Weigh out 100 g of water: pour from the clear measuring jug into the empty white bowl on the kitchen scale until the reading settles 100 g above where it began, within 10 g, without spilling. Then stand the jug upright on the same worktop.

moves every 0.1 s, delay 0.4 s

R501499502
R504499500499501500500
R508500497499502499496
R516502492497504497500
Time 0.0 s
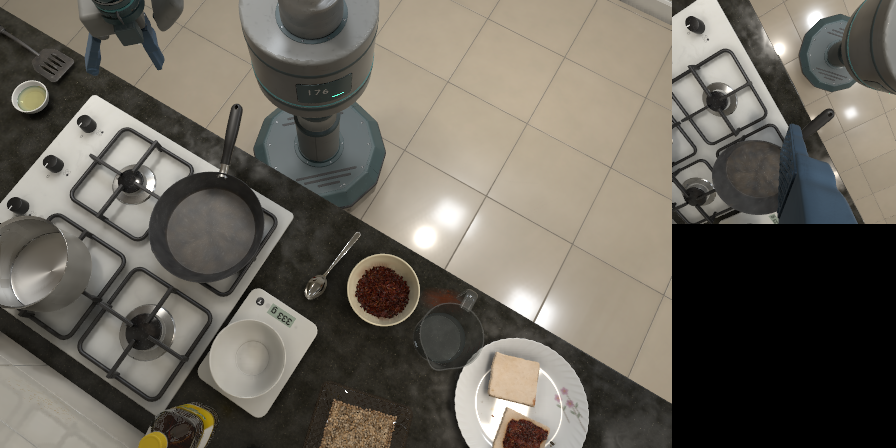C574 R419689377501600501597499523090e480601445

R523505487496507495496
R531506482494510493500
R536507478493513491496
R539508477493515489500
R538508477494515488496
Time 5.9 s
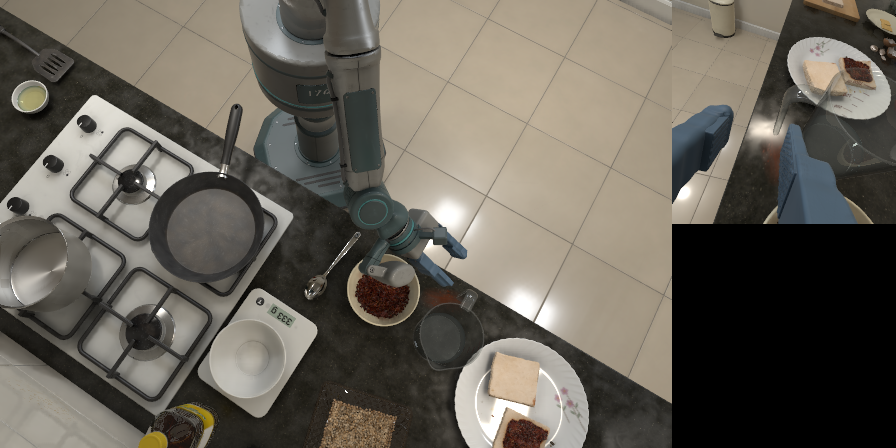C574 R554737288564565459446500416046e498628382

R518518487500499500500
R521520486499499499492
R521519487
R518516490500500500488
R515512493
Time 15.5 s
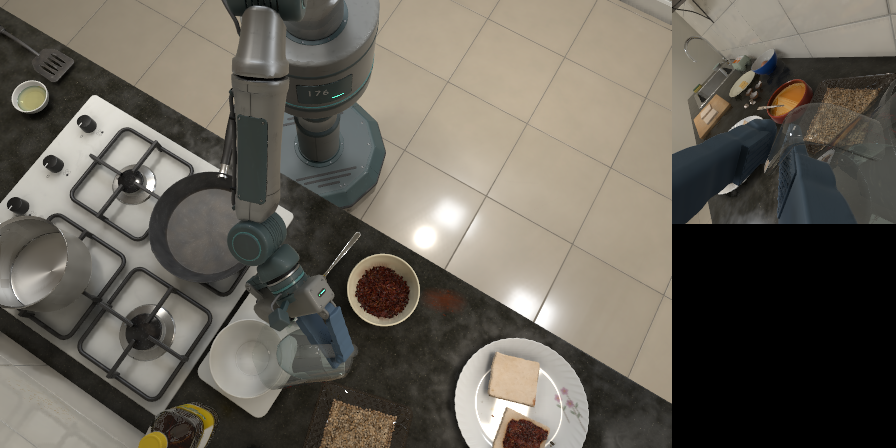C574 R501716249553540425436577495009e476634375

hold
R500497502500500499500
R500496502
R499496502
R499497502500500500500
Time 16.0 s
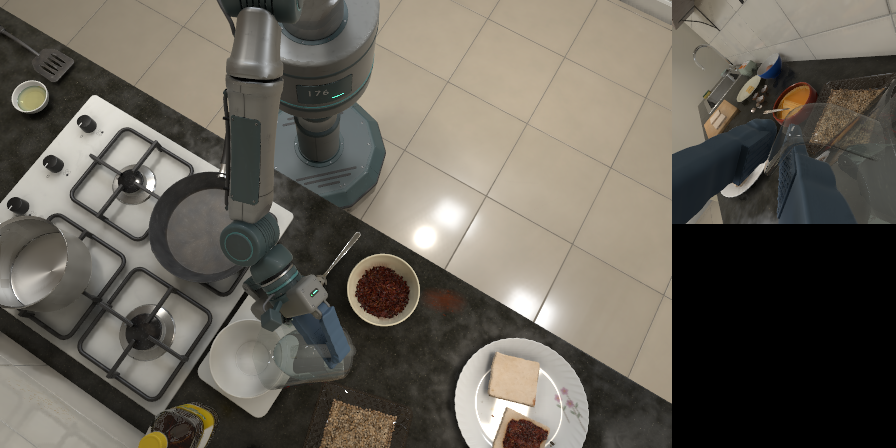C574 R500714249556537426441581495009e474635375

R500497502500500499500
R500497502
hold
R500497501500500500500
R500497501500500499500
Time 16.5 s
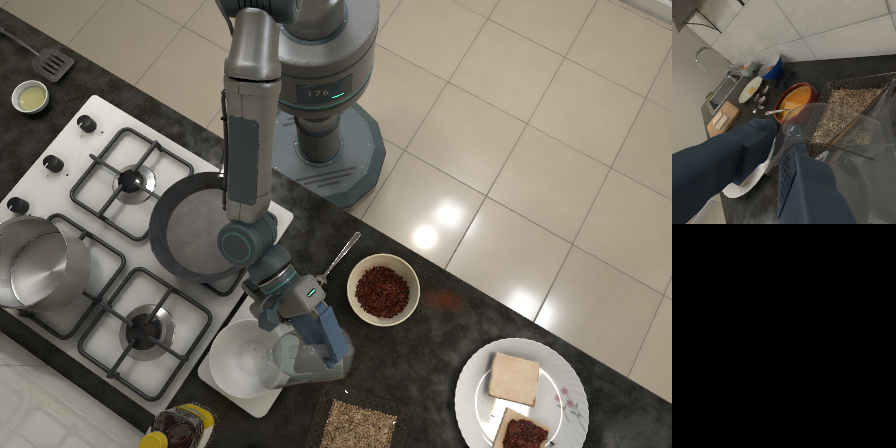C574 R500714249556536426442581496009e474635375

hold
R500497502
R500497502500500500500
R500497502500500499500
R500497502
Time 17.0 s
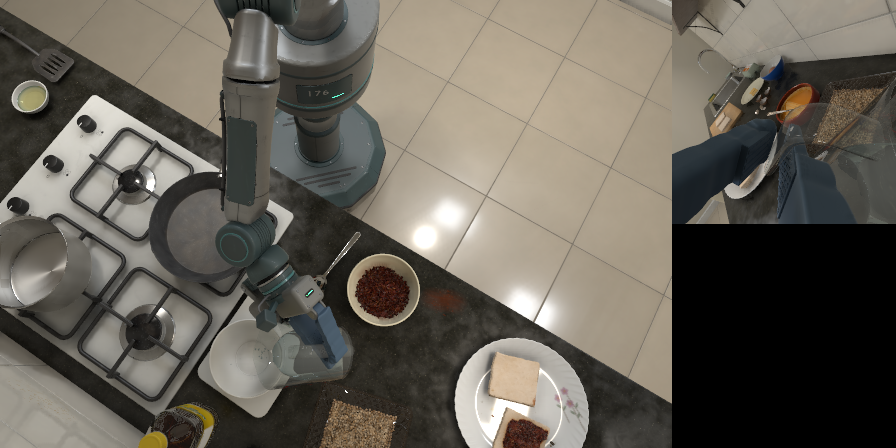C574 R499714249557535426444583496009e473635374

R500497502
R500497502500500500500
R500497502500500499500
hold
R500497502
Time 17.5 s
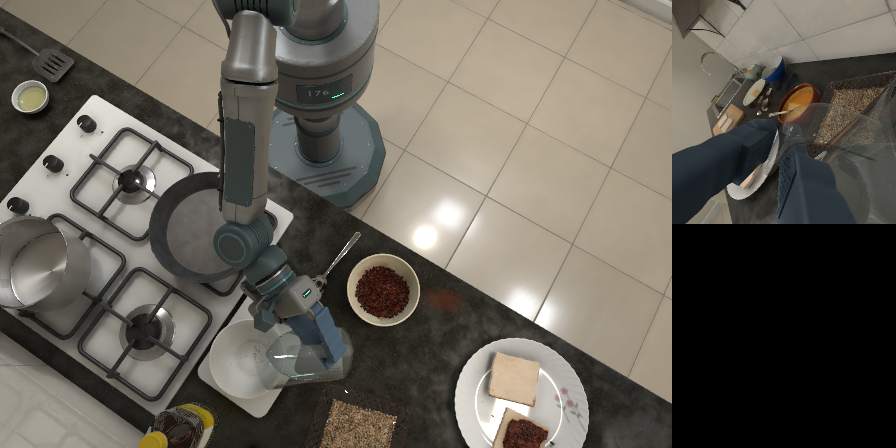C574 R499713249558534426446584496009e473636374

R500497502500500500500
R499497502500500499500
hold
hold
R500497502500500500500
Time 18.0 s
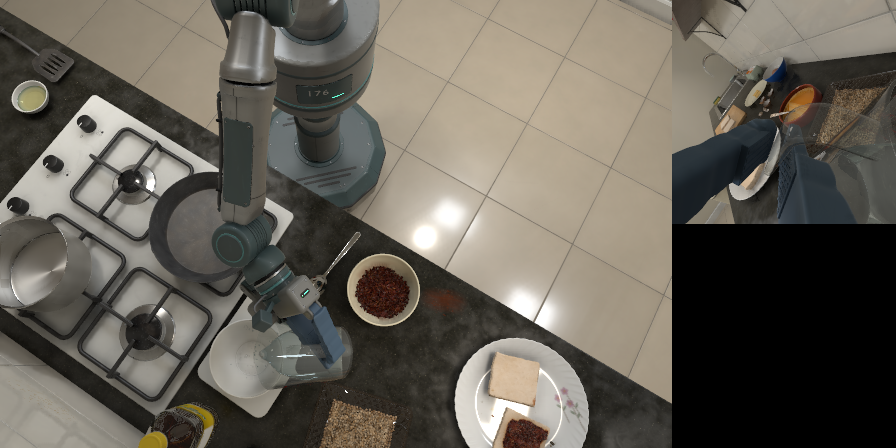C574 R499713249558533426447585496009e473636374

hold
R499497502500500499500
hold
hold
R500497501499500500500
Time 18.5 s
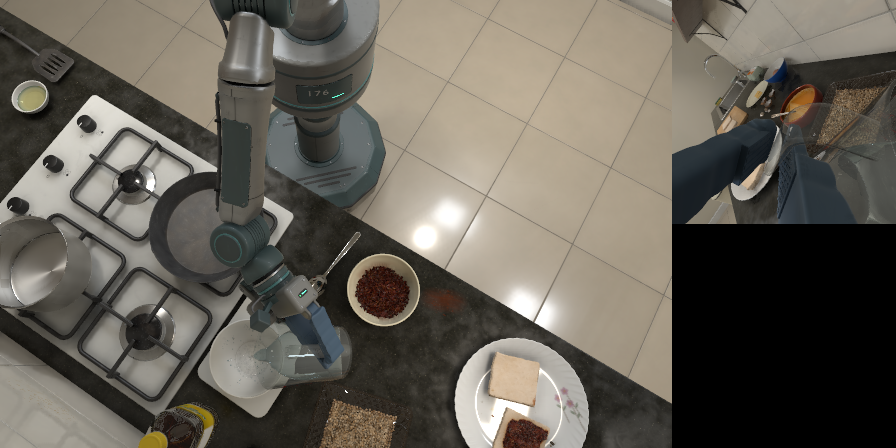C574 R498713249559532426448585496009e472636374

R500497501500500499500
R500497502500500499500
R500498502
hold
hold
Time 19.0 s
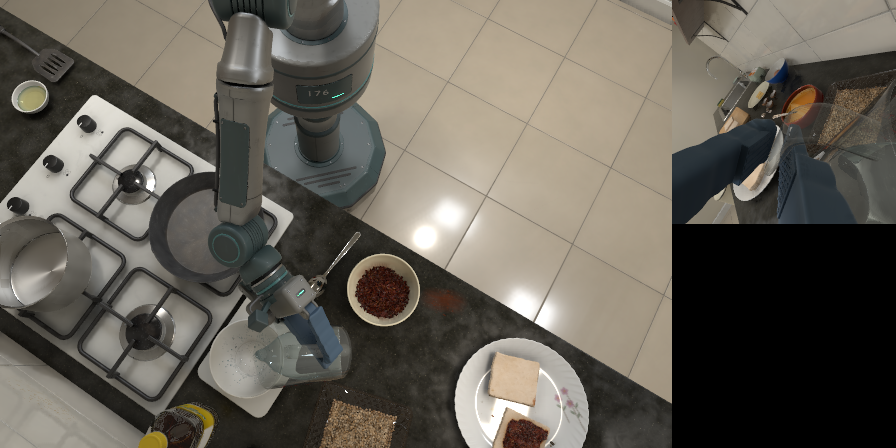C574 R498713249559531426450586496009e472636374

hold
hold
R500497502500500500500
hold
R499496501500500499500
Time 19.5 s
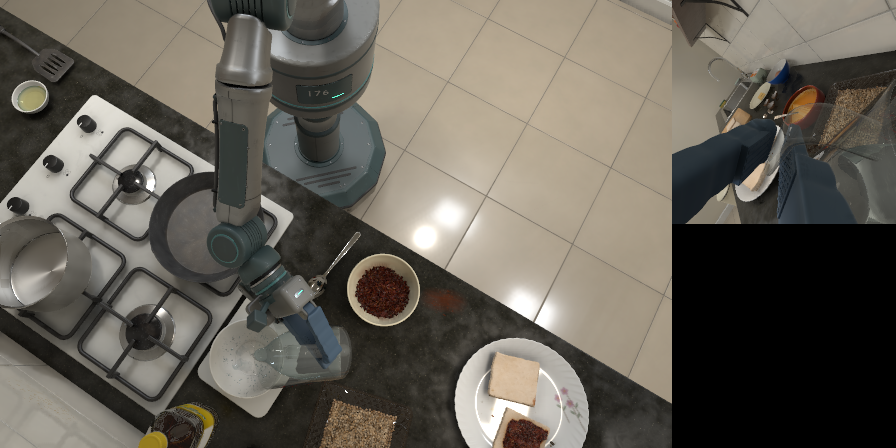C574 R497713249560530426451587496009e472636374

hold
R499497502500500499500
R500497502
R500497502500500499500
R500496502500500499500
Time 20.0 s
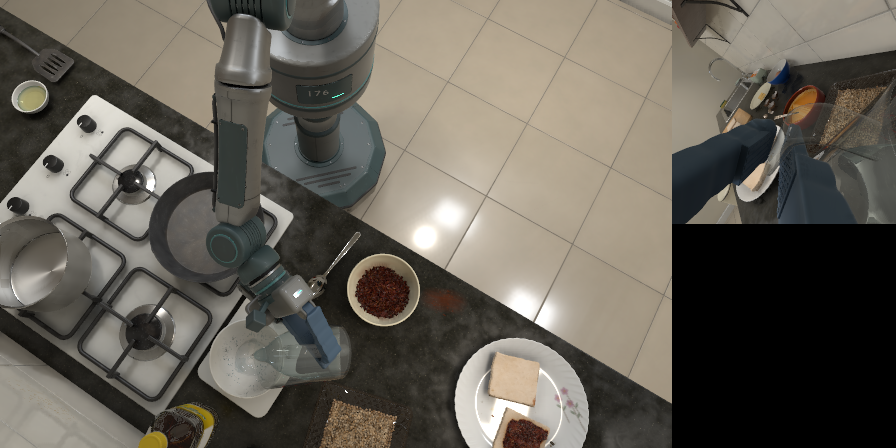C574 R497712249560530426452587496009e471637374

hold
R499496502499500499500
hold
R499497501500500499500
hold
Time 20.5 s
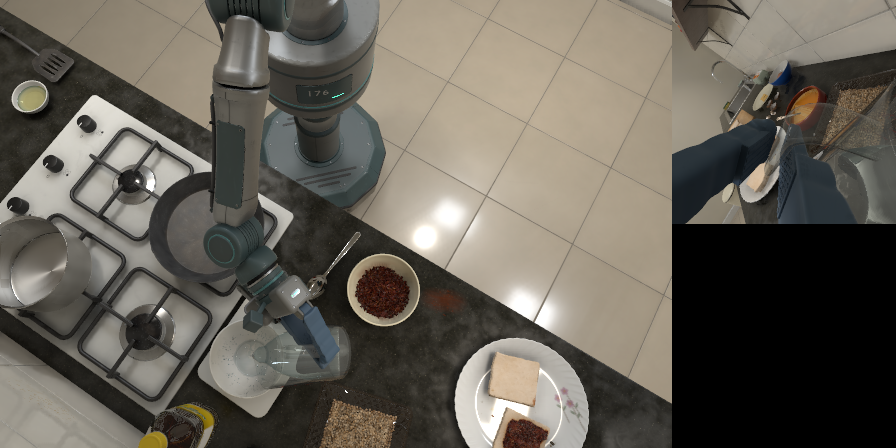C574 R497712249561529426454589496009e471637373

hold
hold
hold
hold
R501497502500500500500
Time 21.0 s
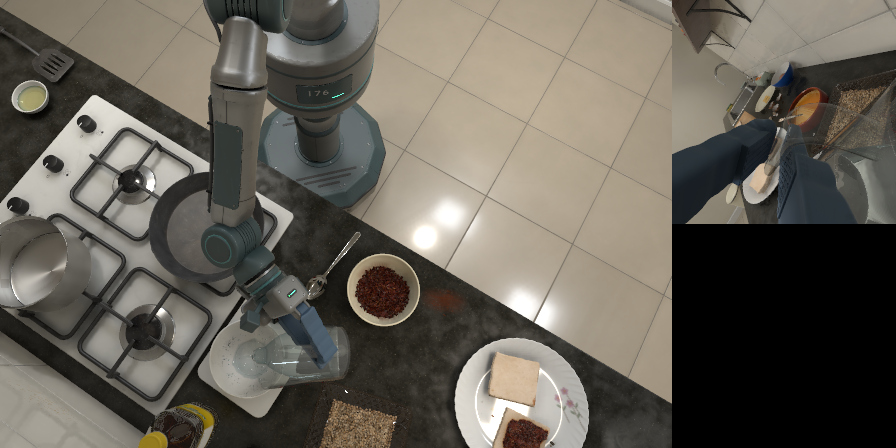C574 R496712249561527426455589496009e470637373

R500497502500500499500
hold
R499497501
R499496501500500499500
hold
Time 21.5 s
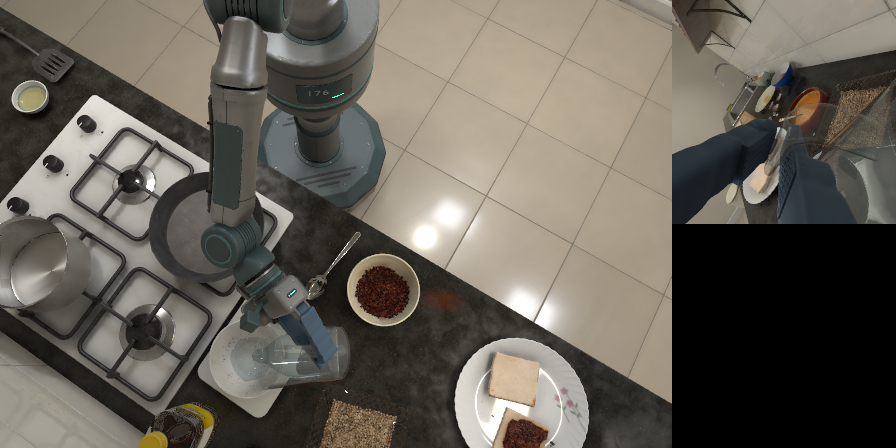C574 R496711249561527426456589496009e470637373

R500497502
hold
hold
hold
hold
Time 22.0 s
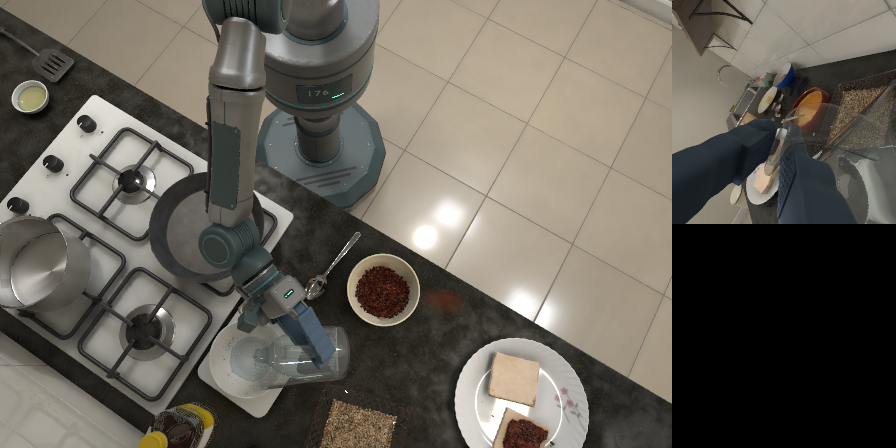C574 R495711249562526426458591496009e470637373

hold
hold
hold
hold
hold
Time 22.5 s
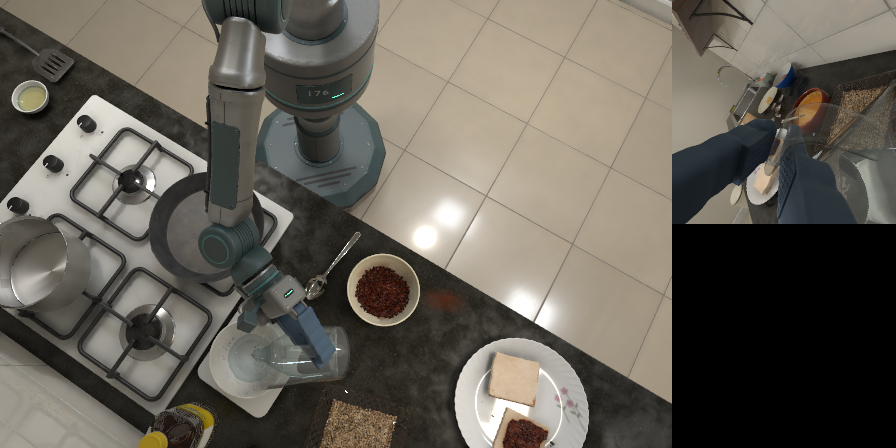C574 R495711249562526426458590496009e470637373

hold
hold
hold
hold
hold
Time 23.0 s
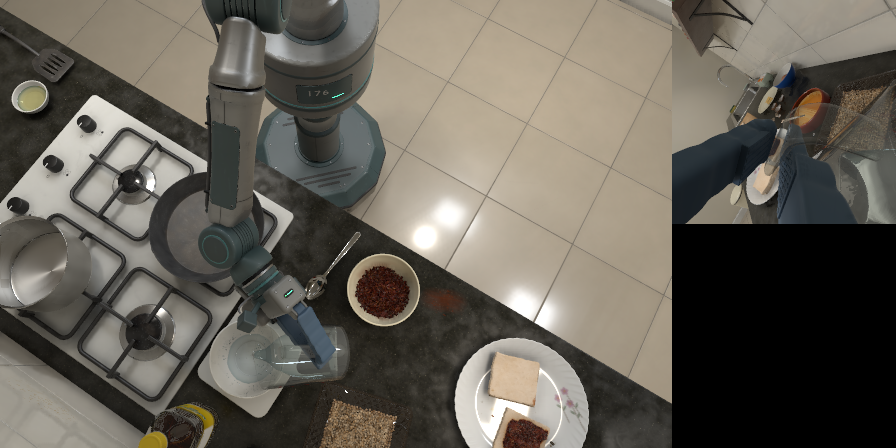C574 R495711249562526426458590496009e470637373

hold
R503500502499500503500
R506503502499500506500
R510504502500500509500
R511503502500500510500
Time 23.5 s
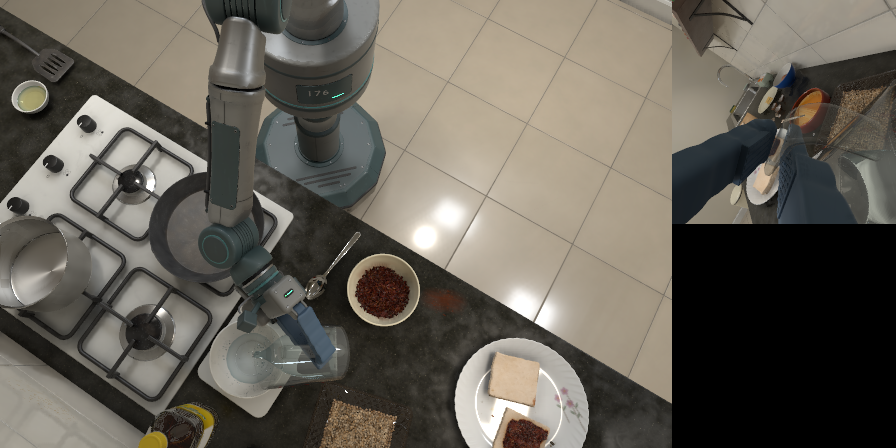C574 R495711249562526426458590496009e470637373

R509502502500500510500
R506502503499500508500
R504500502
R502499502
hold
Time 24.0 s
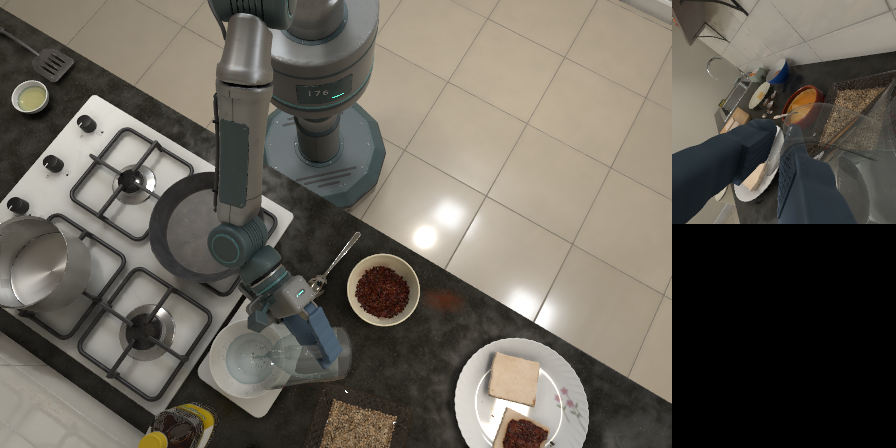C574 R498713249559532426448586496009e472636374

hold
hold
hold
hold
R501498502500500501500
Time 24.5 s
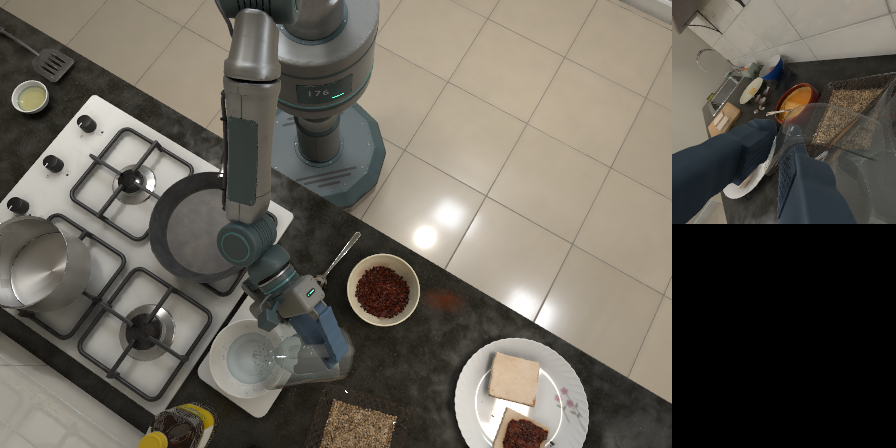C574 R500714249557535425443582495009e474635375

hold
hold
hold
R502497501500500501500
R504497502500500503500
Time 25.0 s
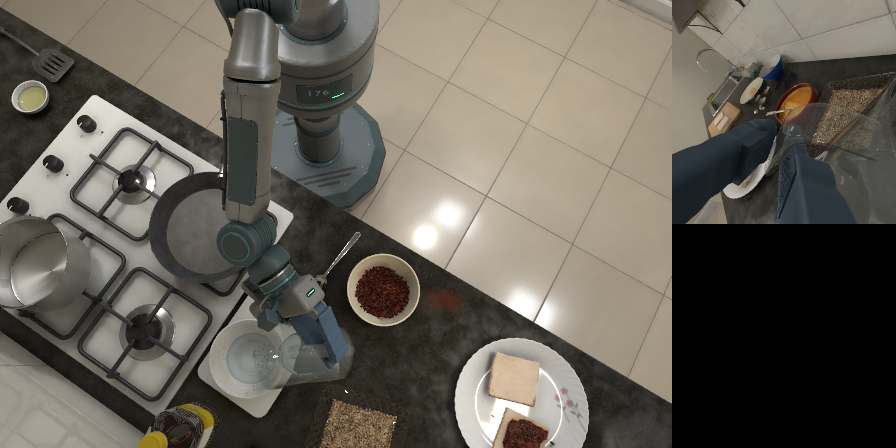C574 R500714249557535425443582495009e474635375

R507496502500500505500
R510496503499500507500
R515495503499499510500
R518495503499498512500
R522494504499497514500
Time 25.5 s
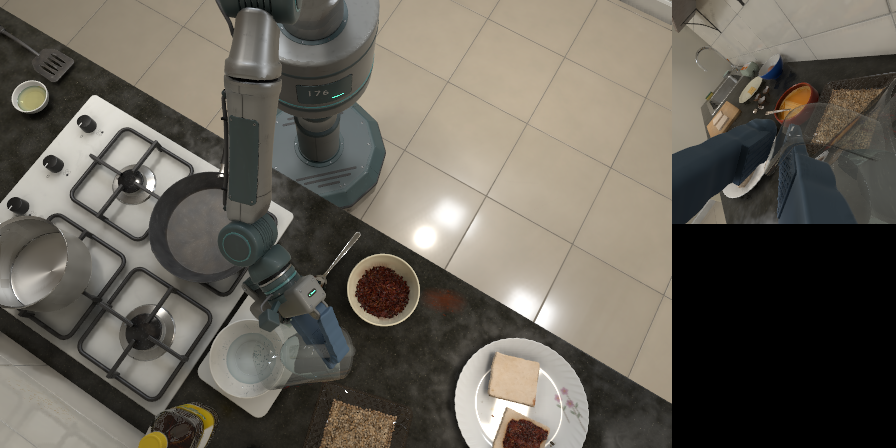C574 R500714249556536426441581496009e474635375

R524496505499496516500
R527497506498495517500
R528498507498494517500
R529500509497493517500
R529500510497492517500
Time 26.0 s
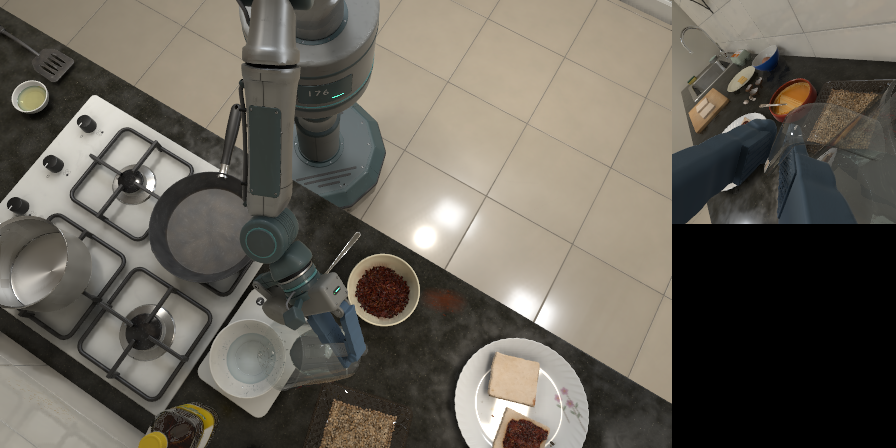C574 R507713250551545426429570493009e480631378

R530501511497491517500
R531502512497490516500
R533504514496489515500
R534504516496488514500
R535505518495487513500
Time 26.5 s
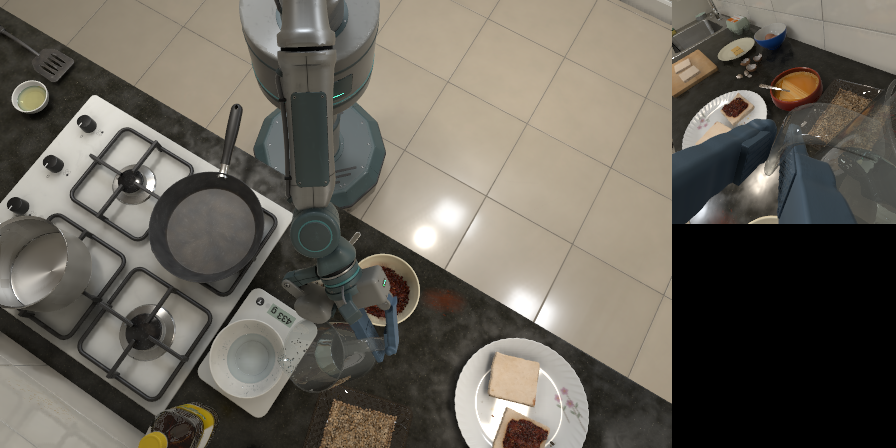C574 R521713253544556430413546483009e488628381

R535505519495486512500
R536506520495485511500
R536506521495484510500
R536507521495484509500
R535507521495484508500
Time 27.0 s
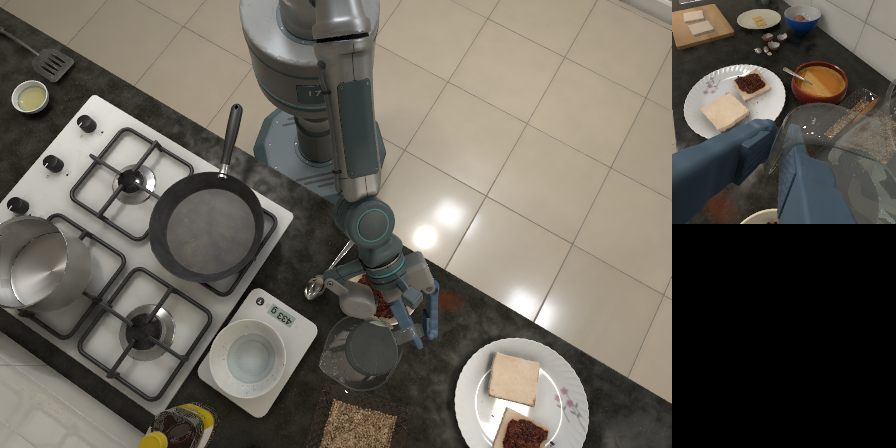C574 R538716259542562434410522463009e496627383

R533508521495483507500
R530509522496483505500
R525513520496482504500
R521518519497482503500
R514530514498485502500
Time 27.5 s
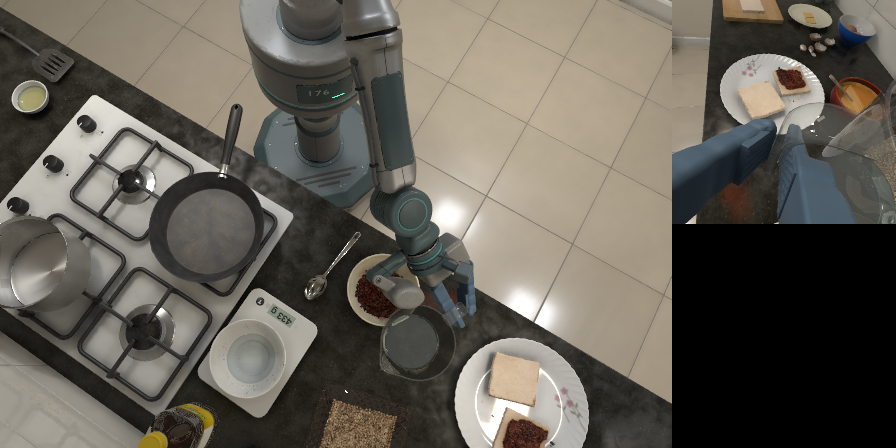C574 R556720268549564441421504439009e503627384

R508540510499489501500
R503544506500494500500
R500538504
R499529503499499501500
R499523502
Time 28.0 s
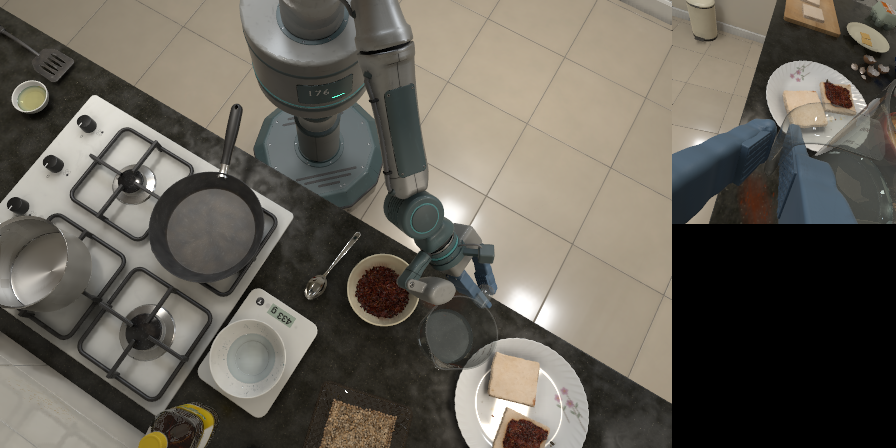C574 R569729277561564454442496418009e506631381

R499517501499500501500
R499513501
R499509501
R499506501
hold
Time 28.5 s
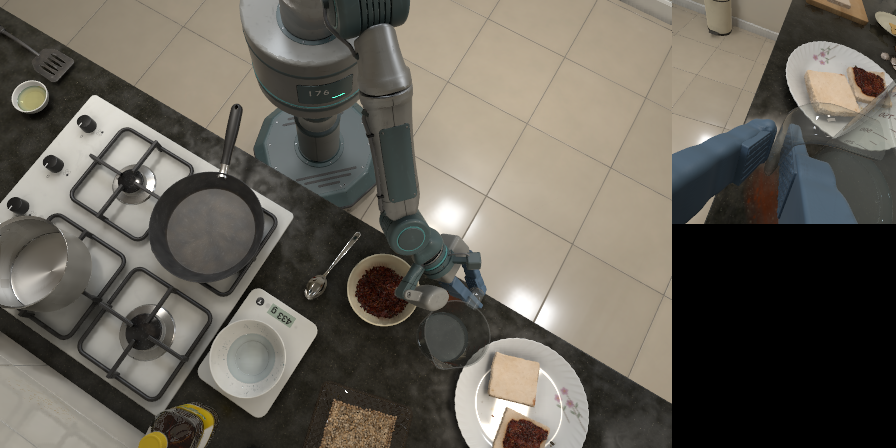C574 R570747278564564458448496415009e508640373

hold
R499501501500500500527
hold
hold
hold
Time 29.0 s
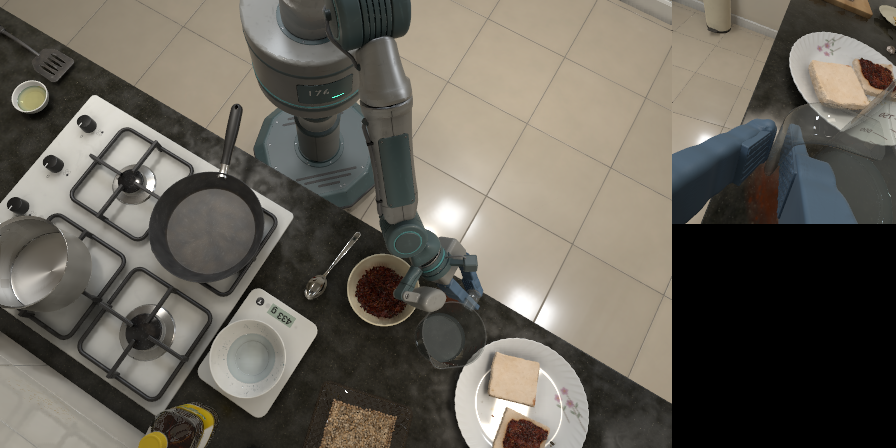C574 R570752278564564457447496415009e509643371

hold
hold
hold
R497496502
R493493504
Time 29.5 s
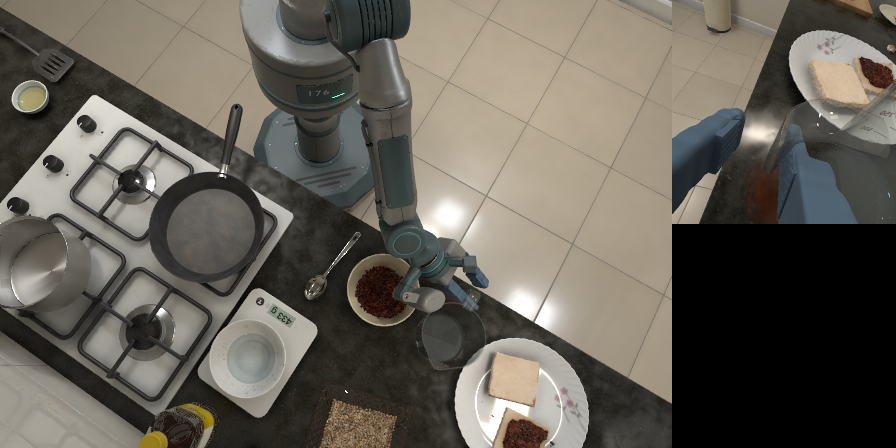C574 R570752278564564457447496415036e509643371

R487487507
R482482510
R477476514
R474470517
R474463519
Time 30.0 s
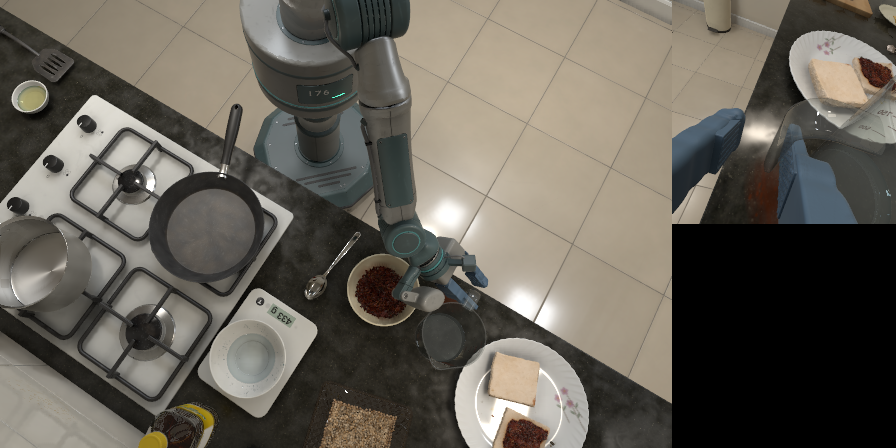C574 R569752279564564457447496415036e508642371

R476458518
R478456517
R482457515
R485462512
R489470509
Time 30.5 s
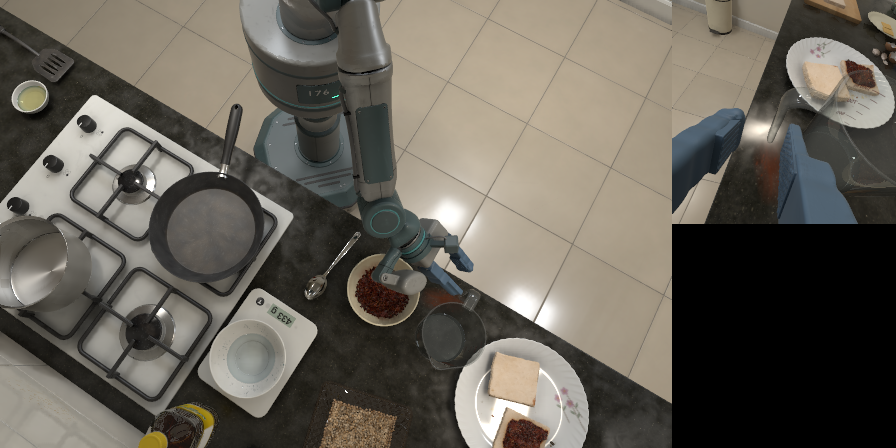C574 R559741284564564457447495415036e501631380

R493479506
R496487504
R498493503
R499497502
hold
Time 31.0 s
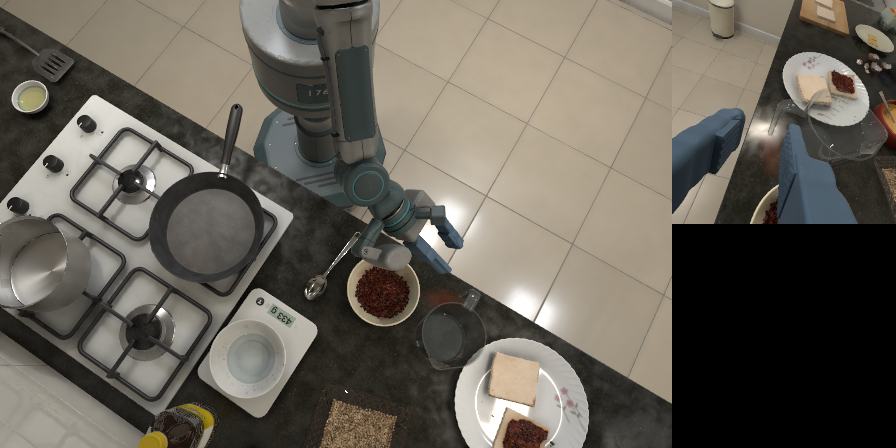C574 R549720292564564457447495415036e495619393

hold
hold
hold
hold
R499499501
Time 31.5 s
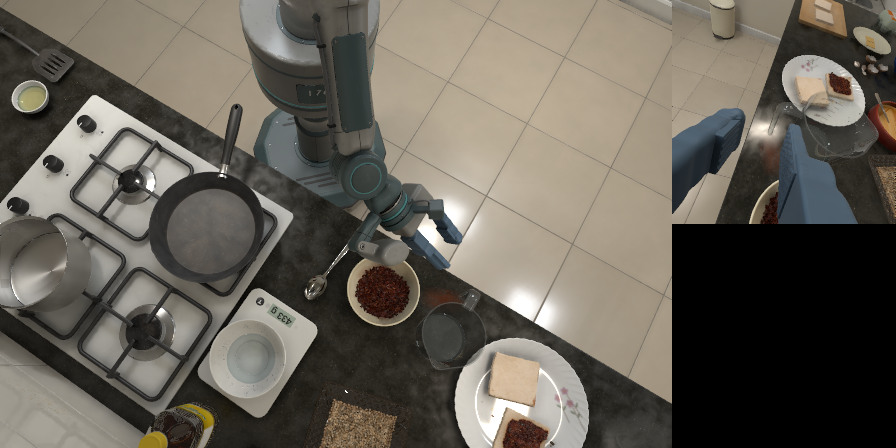C574 R548717293564564457447496415036e494617395

hold
hold
hold
hold
hold
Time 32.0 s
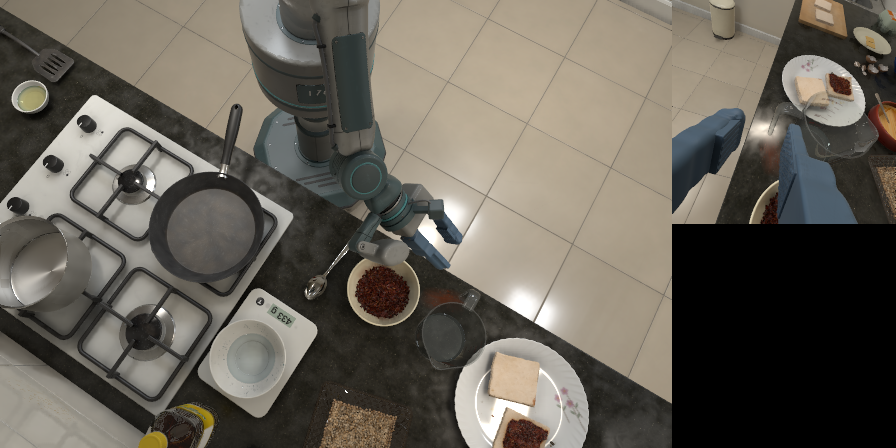C574 R548717293564564457447496415036e494617395

hold
hold
hold
hold
hold
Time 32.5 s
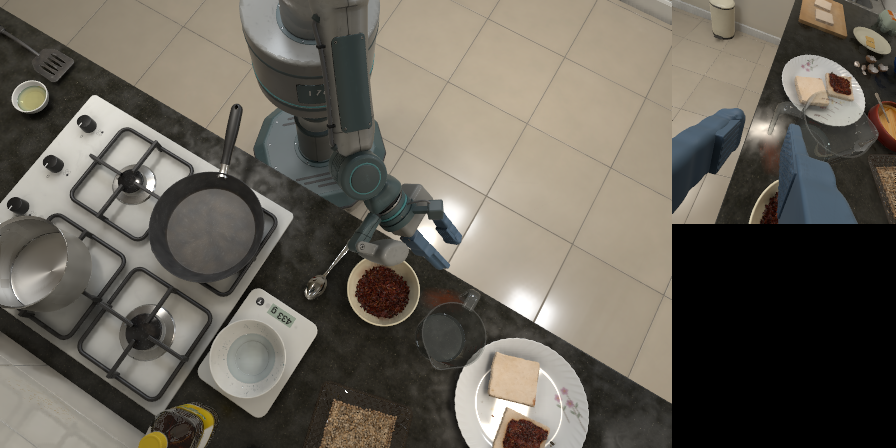C574 R548717293564564457447496415036e494617395

hold
hold
hold
hold
hold
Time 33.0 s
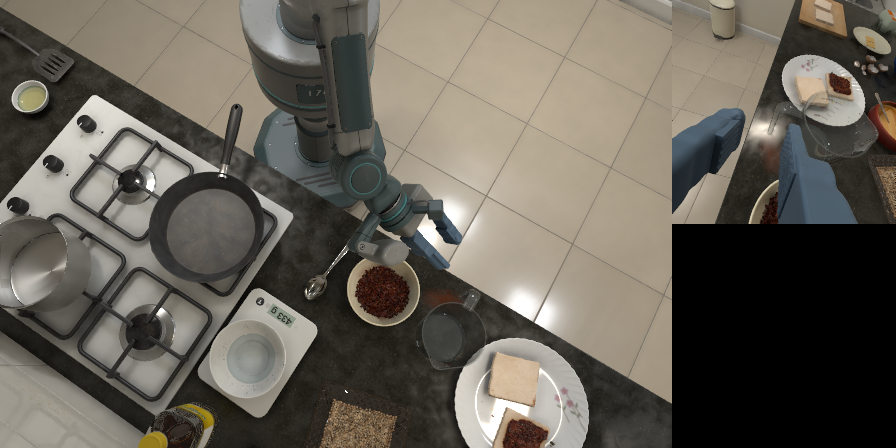C574 R548717293564564457447496415036e494617395

hold
hold
hold
hold
hold
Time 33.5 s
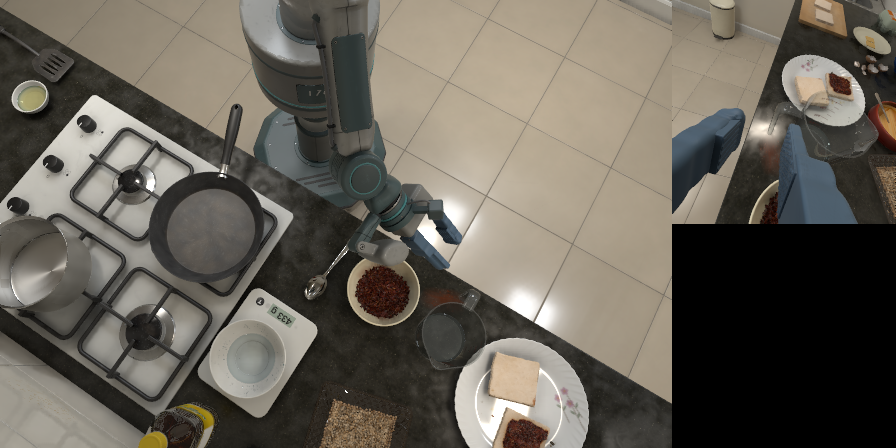C574 R548717293564564457447496415036e494617395

done
